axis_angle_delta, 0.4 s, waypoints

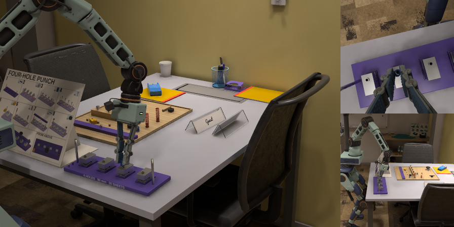R 326 -342 80, -29 -3 -96, -12 99 0, 14. Base. Camera -712 -1403 762, 72 60 -34, 63 -78 -2

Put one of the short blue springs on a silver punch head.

position: -0.3 0.1 -0.4; rotation: 0.09 -1.00 0.00 6.7; gripper: 0.8
base: 0.0 0.0 0.0
